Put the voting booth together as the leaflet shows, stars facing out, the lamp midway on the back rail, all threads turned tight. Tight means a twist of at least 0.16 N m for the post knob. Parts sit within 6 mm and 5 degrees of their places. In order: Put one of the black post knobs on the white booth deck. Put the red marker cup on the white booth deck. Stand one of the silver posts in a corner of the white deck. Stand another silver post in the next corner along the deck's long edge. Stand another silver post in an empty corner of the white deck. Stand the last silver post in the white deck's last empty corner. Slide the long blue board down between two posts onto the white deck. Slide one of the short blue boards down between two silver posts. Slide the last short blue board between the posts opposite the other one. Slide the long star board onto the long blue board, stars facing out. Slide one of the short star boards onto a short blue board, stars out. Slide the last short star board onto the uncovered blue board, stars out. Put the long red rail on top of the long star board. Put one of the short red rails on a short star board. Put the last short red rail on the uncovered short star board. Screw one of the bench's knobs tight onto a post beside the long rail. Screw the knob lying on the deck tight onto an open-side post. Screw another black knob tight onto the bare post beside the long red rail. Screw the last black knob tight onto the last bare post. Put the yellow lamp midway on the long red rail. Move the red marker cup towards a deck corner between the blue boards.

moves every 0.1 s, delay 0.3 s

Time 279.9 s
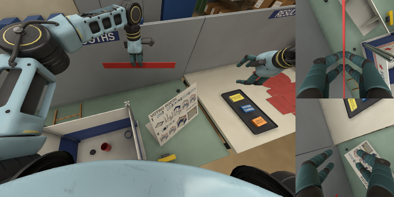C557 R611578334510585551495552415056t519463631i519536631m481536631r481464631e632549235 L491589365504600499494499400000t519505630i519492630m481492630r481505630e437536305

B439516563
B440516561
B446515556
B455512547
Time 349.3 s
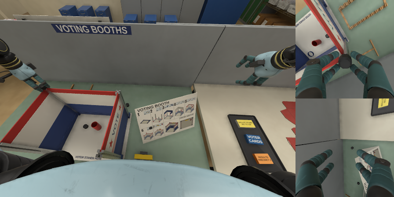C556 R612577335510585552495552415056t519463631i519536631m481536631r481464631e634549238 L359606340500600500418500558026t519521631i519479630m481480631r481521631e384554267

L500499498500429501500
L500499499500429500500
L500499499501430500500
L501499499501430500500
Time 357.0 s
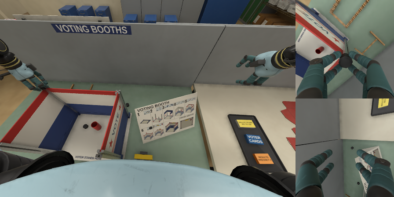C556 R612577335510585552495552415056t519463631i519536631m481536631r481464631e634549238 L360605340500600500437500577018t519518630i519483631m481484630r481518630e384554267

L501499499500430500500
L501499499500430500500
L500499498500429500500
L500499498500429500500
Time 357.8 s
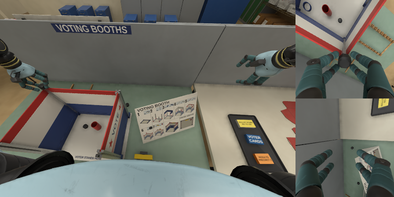C556 R612577335510585552495552415056t519463631i519536631m481536631r481464631e634549238 L359605340500600500417500444025t518521631i519479631m481479631r481521631e384553267

L500499498501430500500
L500499498500430500500
L500499498500429500500
L501499499500429500500
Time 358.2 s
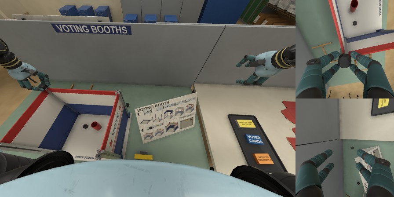C556 R612577335510585552495552415056t519463631i519536631m481536631r481464631e634549238 L360605340500600500471500404025t518521631i519479631m481479631r481521631e384553267

L501499499501429500500
L501499499501429500500
L500499499500429500500
L500499499500430500500e500498501
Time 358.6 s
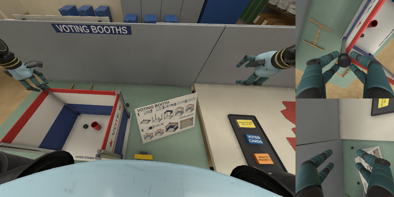C556 R612577335510585552495552415056t519463631i519536631m481536631r481464631e634549238 L359605340500600500556500417025t518521631i519479631m481479631r481521631e384554267

L500499499500430500500
L501499499500430500500
L501499498500429500500
L501499498500429500500
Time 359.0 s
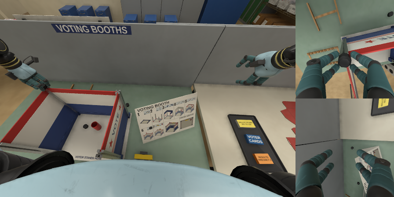C556 R612577335510585552495552415056t519463631i519536631m481536631r481464631e634549238 L359605340500600500596500471025t518521631i519479631m481479631r481521631e384554267

L500499498500429501500
L500499499500429501500
L500499499500429501500
L501499499501441500500
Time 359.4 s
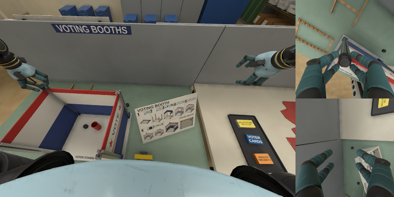C556 R612577335510585552495552415056t519463631i519536631m481536631r481464631e634549238 L360605340500600500583500555025t518521631i519479631m481479631r481521631e384554267

L501500499501462500500
hold
hold
hold
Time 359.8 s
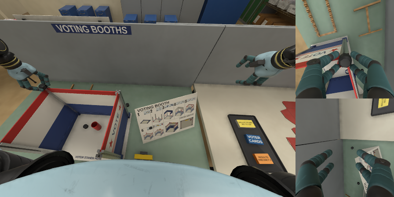C556 R612577335510585552495552415056t519463631i519536631m481536631r481464631e634549238 L359605340500600500525500597025t518521631i519479631m481479631r481521631e384554267

hold
Lt500495500i500504500m500505500r500495500
L501499499500501500500
Lt500495500i500504500m500505500r500495500
L501499499500502500500t500494500i500504500m500505500r500495500
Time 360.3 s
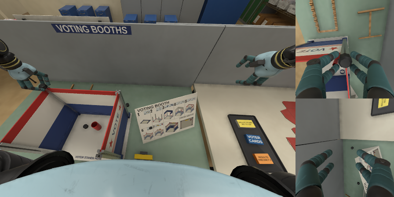C556 R612577335510585552495552415056t519463631i519536631m481536631r481464631e634549238 L359605340500600501515499599025t518521631i519479631m481479631r481521631e384554267

Lt500494500i500504500m500505500r500495500
L500499499500502500500t500499500i500504500m500502500r500495500
Li500499500m500500499r500494500
L500499499500505500500t500495498i500504498m500506498r500495498
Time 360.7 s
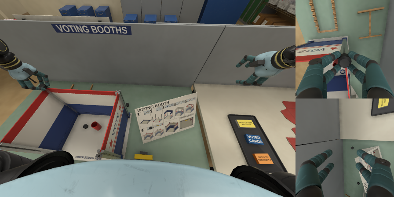C556 R612577335510585552495552415056t519463631i519536631m481536631r481464631e634549238 L360605340500600500516500599016t518515631i519483631m481484631r481516631e384554267

L501499499500521500500t500489496i500512496m500513495r500489495
L501499498500540500500t500488496i500515494m500516494r500488494
L501499498500557500500t500490496r500488494
L501499498500565500500t500490496i500516494m500516494r500487494
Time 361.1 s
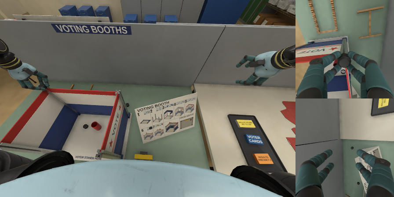C556 R612577335510585552495552415056t519463631i519536631m481536631r481464631e634549238 L359605340500600500519500598014t518514631i519483631m481484631r481512632e384554267

L501499498500569500500t499489495i500517492m500517492r500485492
L501499499500570500500t499488494i500519491m500518491r500483491
L500498499500571500500m500517492
L500498499500571500500t499488495r500484493
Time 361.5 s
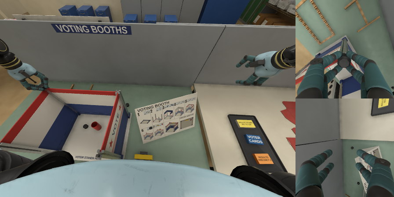C557 R612577335510585552495552415056t519463631i519536631m481536631r481464631e634549238 L360605340500600500558500582009t519511631i519485631m481487631r481511631e384555267

L500498499500571500500r500485493
L501498498500571500500
L501498498500571500500e499496501
L501499498500571500500
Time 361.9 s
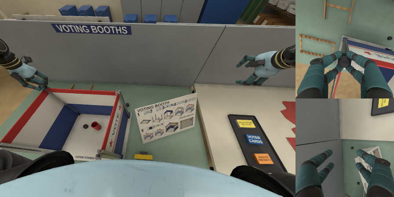C557 R612577335510585552495552415056t519463631i519536631m481536631r481464631e634549238 L360605340500600500600500508008t520511630i519486630m481489630r481510630e384555267

L501499499500571500500
L501499499500571500500
L501499499500571500500
L501499498500571500500
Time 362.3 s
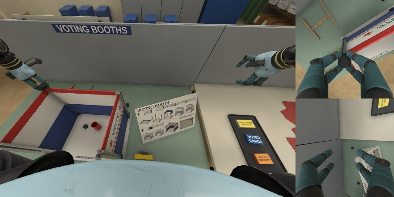C556 R612577335510585552495552415056t519463631i519536631m481536631r481464631e634549238 L360605340500600500576501435008t520511630i519486630m481489630r481510630e384554267

L501499498499571500500
L501498498500571500500
L501498499500571500500
L501498499500570500500i501519492m501515493r501485493
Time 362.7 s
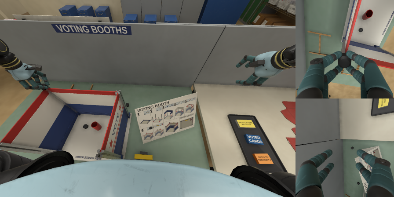C556 R612577335510585552495552415056t519463631i519536631m481536631r481464631e634549238 L360606340500600501508501400008t520511630i519486630m481489630r481510630e384554267

L501499499500570501500
L501499499500571501500t498488495i501519492m501515493r501485493
L501499499500571501500i501519491m501516493r501485493e499497502
L501499498500571500500i501519491m501516493r501485493
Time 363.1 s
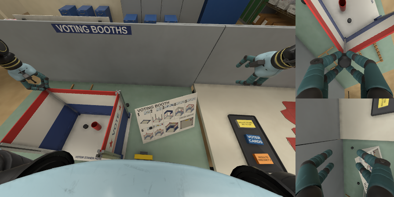C556 R612577335510585552495552415056t519463631i519536631m481536631r481464631e634550238 L360606340500600500435500424008t520511630i519486630m481489630r481510630e384555267

L500498499500571500500i501519491m501515493r501485493
L500499498500571500500i501519491m501516493r501485493
L500499499500571500500i501519491m501516493r501485493
L501499498500567501500i501519491m502516493r502485493
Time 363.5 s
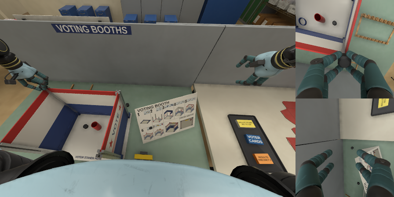C556 R612577335510585552495552415056t519463631i519536631m481536631r481464631e634549238 L360606340500600500400500492008t520511631i519486630m481489630r481510630e384554267

L501498499500549500500i502519491m502516493r502485493
Li502519491m502516493r502485493
L501498499500511500500i502519491m502515493r502485493
Li502519491m502516493r502485493
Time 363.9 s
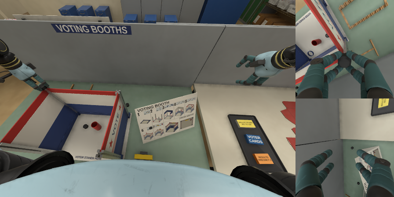C556 R612577335510585552495552415056t519463631i519536631m481536631r481464631e634549238 L360606340500600500424500565008t520511631i519486630m481489630r481510630e384554267

Li502519491m502516493r502485493
Li502519491m502516493r502485493
Lt499494498i501510496m501508497r501492497
L501499498501500500500t500499500i500499500m500499500r500499500
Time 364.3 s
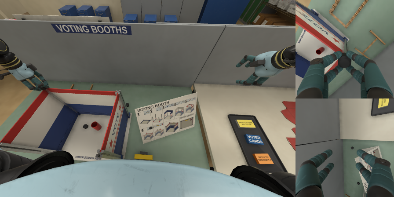C557 R612577335510585552495552415056t519463631i519536631m481536631r481464631e634549238 L360606340500600500441500581008t520511631i519486630m481489630r481510630e385554267

Lt500502500i500498500m500498500r500502500
Lt500504500i500496500m500496500r500504500
L500499498500488500500t499509500i500493500m500493500r500508500
L500499498500467500500t499509500i500492500m500492500r500510500
L500499498500448500500t498508499i500496500m500494500r500510500
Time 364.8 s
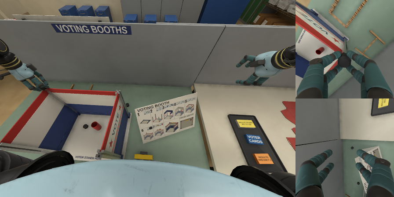C556 R612577335510585552495552415056t519463631i519536631m481536631r481464631e634549238 L360605340500600501442499581012t520512631i519484631m481487631r481512631e384554267

L501499499500436500500t499503500i500501500m500497500r500505500
L501499499500431500500t499500500i500502500r500501500
L501499499500430500500t500498500e500498501
L500499499500429500500
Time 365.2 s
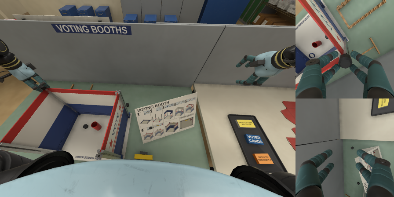C556 R612577335510585552495552415056t519463631i519536631m481536631r481464631e634549238 L360605340500600501417499555028t519522631i519477631m481480631r481521631e384554267

L500499499501429500500r500499500
L500499498501429500500
L501500498500430499500
L501499498500430499500
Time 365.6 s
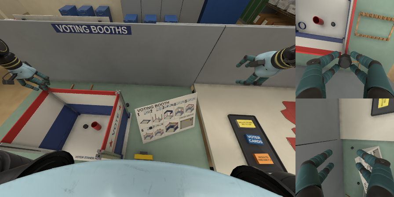C556 R612577335510585552495552415056t519463631i519536631m481536631r481464631e634549238 L360605340499600500400500491025t518521631i519479631m481479631r481521631e384554267

L501499499500430499500
L500499499500429500500
L500500499500429500500
L500499499501429500500e499498500
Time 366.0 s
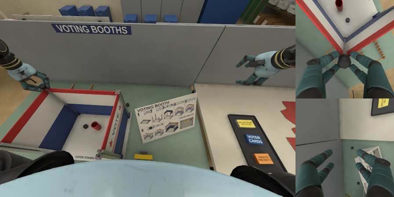C556 R612577335510585552495552415056t519463631i519536631m481536631r481464631e634549238 L360605340500600500444500417025t518521631i519479631m481479631r481521631e384554267

L501499499501429500500
L501499498501429500500
L501500498500430500500
L500499499500430500500
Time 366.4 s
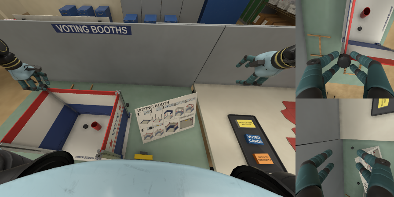C556 R612577335510585552495552415056t519463631i519536631m481536631r481464631e634549238 L360606340500600500519500402025t518521631i519479631m481479631r481521631e384555267

L500499499500430500500
L500499499500429500500
L501499499501429500500
L501499498501429500500
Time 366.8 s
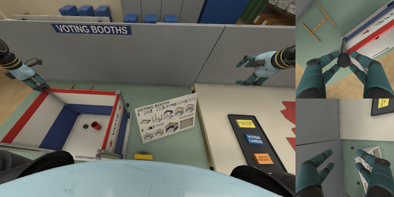C556 R612577335510585552495552415056t519463631i519536631m481536631r481464631e634549238 L360605340500600500577500436025t518521631i519479631m481479631r481521631e384555267

L501500498501429500500e499498500
L500499498500429500500
L500499499500430500500
L500499499500430500500
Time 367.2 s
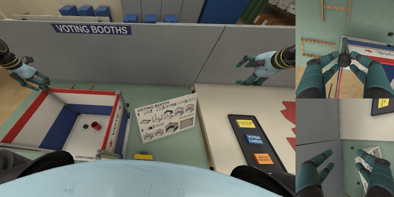C556 R612577335510585552495552415056t519463631i519536631m481536631r481464631e634549238 L360605340500600501598500519025t518521631i519479631m481479631r481521631e384555267

L501499499500429500500
L501499499500441500500
L501500499500462500500
hold
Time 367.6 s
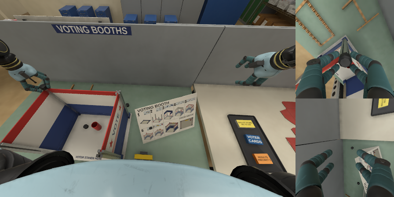C556 R612578335510585552495552415056t519463631i519536631m481536631r481464631e634550238 L360606340500600500556500583025t518521631i519479631m481479631r481521631e384555267

hold
hold
hold
Lt500496500i500504500m500504500r500496500
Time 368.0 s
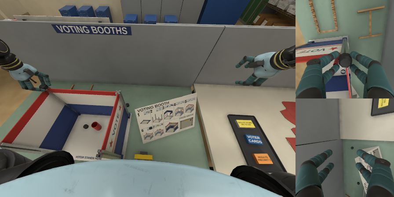C556 R612578335510585552495552415056t519463631i519536631m481536631r481464631e634550238 L360606340500600500517500599025t518521631i519479631m481479631r481521631e384556267

hold
L500499499500501500500i500504500m500504500
Lt500496500i500504500m500504500r500496500
L500499499500502500500t500496500i500504500m500504500r500496500
Li500504500m500504500
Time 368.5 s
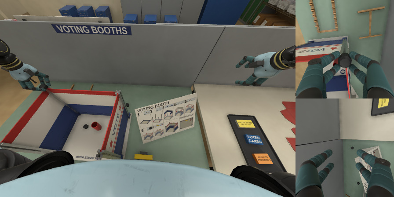C556 R612578335510585552495552415056t519463631i519536631m481536631r481464631e634550238 L360606340500600500517500599019t518517631i519482631m481482631r481518631e384556267

Lt500501500i500499500m500499500r500496500
L501499499501505500500i500499500m500499500r500496500
L501499499501521500500t500497499i500505498m500505498r500497499
L500499498500541500500t500492498i500513496m500513496r500490496
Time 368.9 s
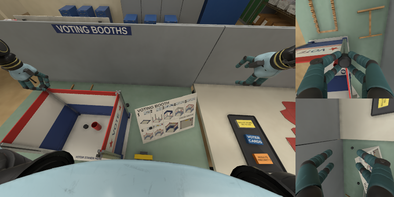C556 R612578335510585552495552415056t519463631i519536631m481536631r481464631e634550238 L359606340500600500518500598014t518515631i519485631m481485631r481515631e384556267

L500499498500557500500m500512496
L500499498500565500500t500492497i500513495m500511496r500489495e500498500
L501499499500569500500t500491496i500513494m500511495r500487494
L501499499500570500500t500490495i500515493m500513494r500485493
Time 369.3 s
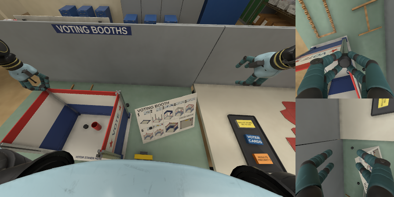C556 R612578335510585552495552415056t519463631i519536631m481536631r481464631e634550238 L360606340500600500543500590011t519514631i519486631m481488630r481512630e384556267

L501499499500571501500t500489495i500517492m500515493r500484492
L501498499500571500500i500518492m500515493r500484492
L500498498500571500500
L500498498500571500500
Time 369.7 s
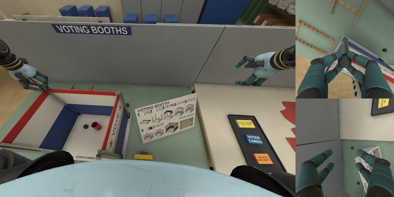C556 R612578335510585552495552415056t519463631i519536631m481536631r481464631e634550238 L360606340500600500593500536010t519513630i519487630m481489630r481511630e384555267

L501498498500571500500
L501498499500571500500
L501498499500570500500e500497501
L501498499500569500500
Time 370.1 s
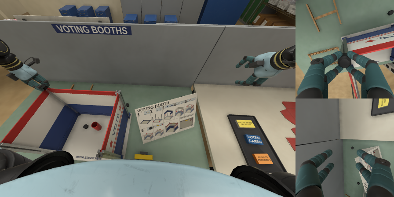C557 R612578335510585552495552415056t519463631i519536631m481536631r481464631e634550238 L360606340500600500595500469009t519512630i519487630m481489630r481511630e384555267

L501498498500560500500
L501498498500550500500
L501498498500541500500
L501498499500537500500
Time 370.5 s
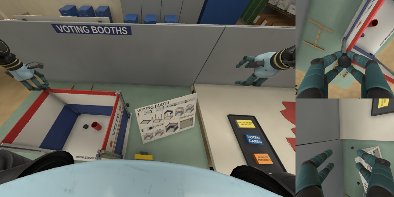C556 R612578335510585552495552415056t519463631i519536631m481536631r481464631e634550238 L360606340500600501537501407009t519512630i519487630m481489630r481511629e384555267

L501498499500536500500
L501498499500536500500t499493498i501513495m501508497r501491496
L501498498500536500500i501513495m501508497r501491496
L501499498500536501500i501514494m501509496r501490495
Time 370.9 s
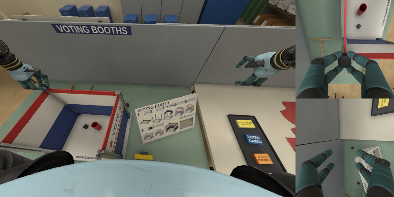C556 R612578335510585552495552415056t519463631i519536631m481536631r481464631e634550238 L360606340500600501490501400009t519512630i519487630m481489630r481511629e384555266

L501499498500536501500t499492497i501514494m501510496r501489496
L501499499500536501500t499493497i501513494m501509496r501490496
L501498499500536500500i501513494m501509496r501490496
L501498499500536500500i501513495m501509497r501490496
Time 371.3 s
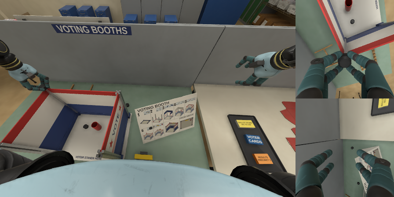C556 R612578335510585552495552415056t519463631i519536631m481536631r481464631e634550238 L360606340500600501456501410010t519513630i519487631m481489630r481511630e384555267

L501498499500536500500i501513495m501509497r501490496
L501498499500536500500t499492497i501514494m501510496r501489495
L501499498500536500500i501513495m501509496r501490496
L501499498500536500500i501513494m501509496r501490496
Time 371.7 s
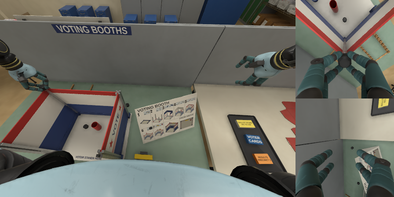C557 R612578335510585552495552415056t519463631i519536631m481536631r481464631e634550238 L360606340500600501421500438010t519513630i519487630m481489630r481511630e384555267

L500498498500536501500i501514494m501509496r501489495
L500498498500536501500t499491496i501516493m501511495r501487494
L500498498500536501500t499490496i501518492m501512495r501485493
Re500501501 L501498498500535500500i501519491m501512495r501484493e500496501
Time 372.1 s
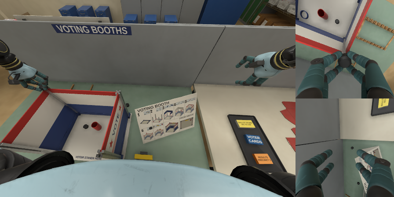C556 R612578335510585552495552415056t519463631i519536631m481536631r481464631e634550238 L360606340500600501404500474010t519513630i519486631m481489630r481512630e384555267

L501498498500529500500i501519491m501511495r501484493
L501498498500522500500i501519491m501510495r501484493
L501499498500492500500i501519491m501510495r501485493
Li501519491m501509496r501485493
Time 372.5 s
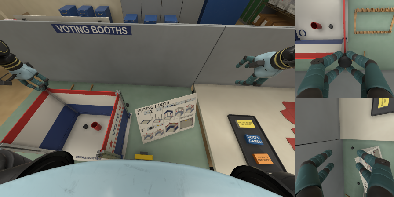C557 R612578335510585552495552415056t519463631i519536631m481536631r481464631e634549237 L360606340500600500401500512007t520511629i519487630m481492629r481511630e384555266

Li502519491m502509496r502485493
Li502517492m502510495r502487494
Lt498491496i502517492m502510495r502487494
L501498499500503500500i502517492m502510495r502487494
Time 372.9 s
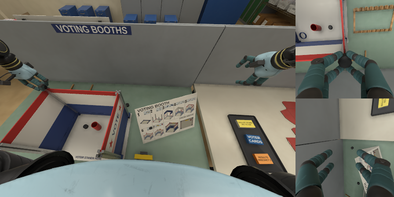C557 R612578335510585552495552415056t519463631i519536631m481536631r481464631e634550238 L359606340500600500401500513007t520511630i519488630m481492629r481510630e384554266

L501498499500510500500i502518491m502510495r502487494
L501498499500512500500i502518491m502510495r502487494
Li502518491m502510495r502487494
Li502518492m502510496r502487494
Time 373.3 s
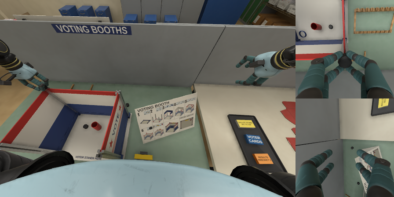C556 R612578335510585552495552415056t519463631i519536631m481536631r481464631e634550238 L360606340500600500401500510007t520511630i519488630m481492629r481510630e384554267

L501498498501502501500i502518491m502509496r502486493
Lt497491496i502518491m502509496r502486493
Li502518491m502509496r502486493
L501498498500501500500i502518491m503509496r502486493
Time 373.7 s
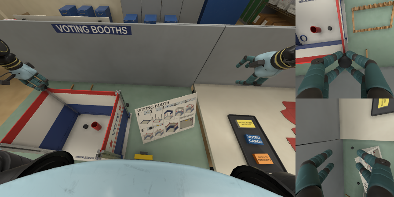C557 R612578335510585552495552415056t519463631i519536631m481536631r481464631e634550238 L360606340500600500402500519006t520511629i519488630m481492629r481510630e384554267

Li503518491m503509496r503486493
L501498499500497500500i503518491m503509496r503486493
L501498499500494500500i503518491m503509496r503486493
L501498498500494500500i503518491m503509496r503486493
